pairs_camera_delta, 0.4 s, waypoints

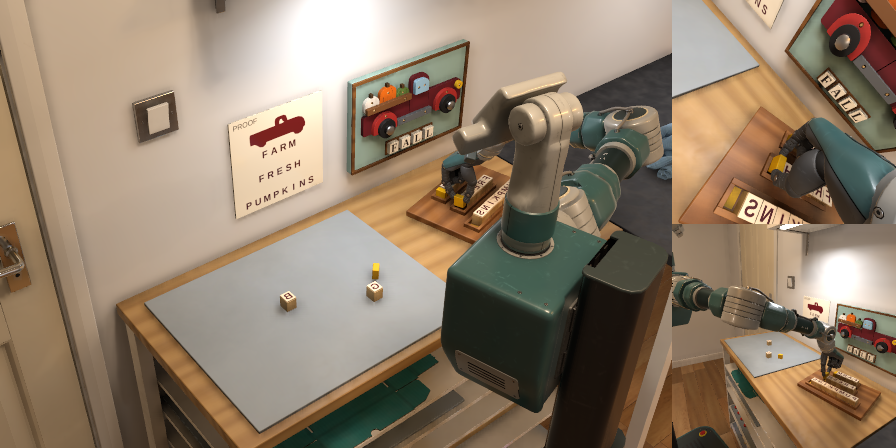R 287 -67 2025, 10 84 54, -77 -28 57, 12, tips 15 28 124, 16 63 125, 6 45 62, -10 43 56, -22 42 51. Base. Camera 1220, 0 -80 -60

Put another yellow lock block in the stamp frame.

position x=+1 y=+3 z=+7 rotation rx=-0.1 ry=+0.3 rz=-0.4 grip=-12 thumb thumb_x=+1 thumb_y=+15 thumb_z=-4 index index_x=+2 index_y=-13 index_z=-4 middle middle_x=+0 middle_y=+0 middle_z=+0 ring ring_x=+0 ring_y=-1 ring_z=+0 little little_x=+1 little_y=-1 little_z=+1 | base forward=+0 left=+0 turn_left=+0.0
